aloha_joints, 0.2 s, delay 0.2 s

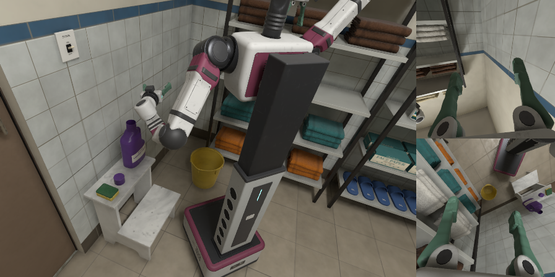R joints 16 144 104 -34 94 -167, 270 -287 1347, 0 0 -100, 0 100 0, 100. L joints -32 36 109 -29 29 71, 359 311 1037, 89 -46 -2, 45 87 -21, 100. Torso joints 844. Camera -589 557 1512, 68 -40 -61, -42 -90 12
[-0.561, 0.625, 1.896, -0.506, 0.512, 1.240, 1.00, 0.288, 2.516, 1.814, -0.588, 1.644, -2.915, 1.00, 0.844]

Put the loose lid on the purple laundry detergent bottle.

[-0.767, 0.624, 1.886, -0.895, 0.096, 1.607, 1.00, 0.289, 2.515, 1.814, -0.589, 1.645, -2.915, 1.00, 0.844]
